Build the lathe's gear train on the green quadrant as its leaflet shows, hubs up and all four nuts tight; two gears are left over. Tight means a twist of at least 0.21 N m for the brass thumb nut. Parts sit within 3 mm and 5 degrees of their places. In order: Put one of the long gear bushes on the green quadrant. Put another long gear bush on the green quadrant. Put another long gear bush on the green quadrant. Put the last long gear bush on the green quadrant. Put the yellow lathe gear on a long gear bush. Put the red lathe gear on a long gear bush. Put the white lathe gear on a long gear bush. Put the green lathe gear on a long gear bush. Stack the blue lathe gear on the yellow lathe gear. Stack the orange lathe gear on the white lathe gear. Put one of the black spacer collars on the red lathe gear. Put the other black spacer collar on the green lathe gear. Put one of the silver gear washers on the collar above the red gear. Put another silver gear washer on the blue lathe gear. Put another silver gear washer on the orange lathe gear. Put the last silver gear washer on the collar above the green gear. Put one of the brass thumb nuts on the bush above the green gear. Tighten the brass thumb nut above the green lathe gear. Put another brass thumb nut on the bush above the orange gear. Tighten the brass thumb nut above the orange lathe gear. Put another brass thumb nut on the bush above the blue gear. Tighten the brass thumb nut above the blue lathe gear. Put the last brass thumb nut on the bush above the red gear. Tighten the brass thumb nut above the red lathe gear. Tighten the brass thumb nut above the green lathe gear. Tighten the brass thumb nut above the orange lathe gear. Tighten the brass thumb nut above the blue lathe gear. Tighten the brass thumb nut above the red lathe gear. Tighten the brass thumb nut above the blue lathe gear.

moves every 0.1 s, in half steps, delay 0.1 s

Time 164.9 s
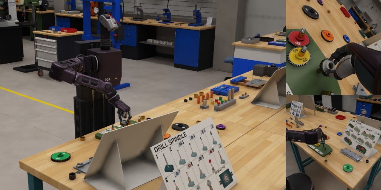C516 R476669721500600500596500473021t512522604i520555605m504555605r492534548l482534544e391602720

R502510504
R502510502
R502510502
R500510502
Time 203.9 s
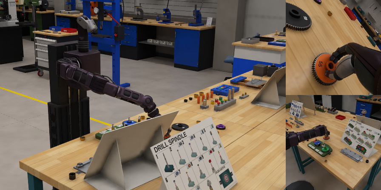C516 R529687721500600500596500473028t513519605i520562606m505558605r492534556l482533550e444619717

Rt500499500m500495500
Ri500493500m500495500
Ri500492499m500499500
Ri500491499
Ri500491499
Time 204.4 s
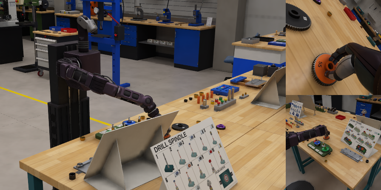C516 R529687721501600500596499473026t513518605i520557606m505555606r492534556l482533550e444619717

Rt500504499i499497499m500498499r500500499
Rt501513498i499493498m500494498r500500498l500500499
Rt502520494i498490496m500491496r500500497l501500498
Rt502523493i498487496m499489496
Rr500500497l501500498
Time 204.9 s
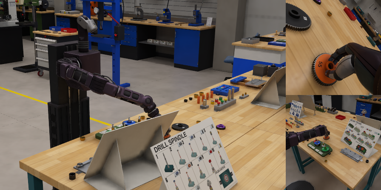C516 R529687721501600500596499473022t513520604i521554606m505554605r492534554l482533549e444619717

Ri498486496l501500498
Ri498487496r500500498
Rr500500498l500500498
R496508502
R496500502r500500498l500500498
R496492502
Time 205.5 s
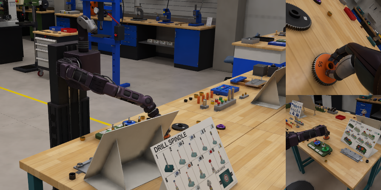C516 R529687721501600500596500474020t512521604i521554606m504554605r492533550l482533546e444619717

R496478502
R496464502r500501498l500501499
R492446504
R486432505
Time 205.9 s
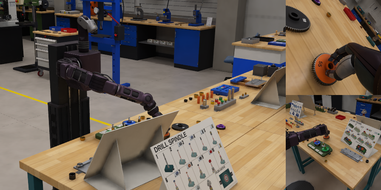C516 R528683721500600500596501474020t512521604i521554606m504553605r492534548l482533544e443616716

R470424503
R452426502i497487495r500501499l500501499e460438464
R432438503
R420450504
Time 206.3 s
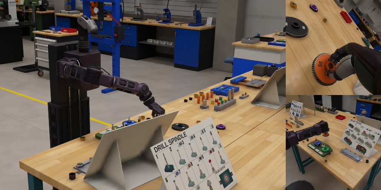C516 R521669721500600500596500473020t512520604i520554606m504553605r492535547l482534543e438606710

R410464502
R408472502
R406476503500502502500
R408478504
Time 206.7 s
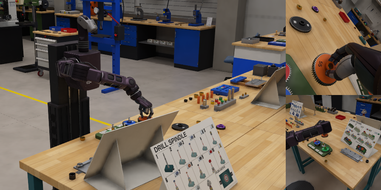C516 R503662721500600500596500473020t512520604i520554606m504553605r492535547l482535543e423599701

R408480504
R410484504
R418492504
R432502505
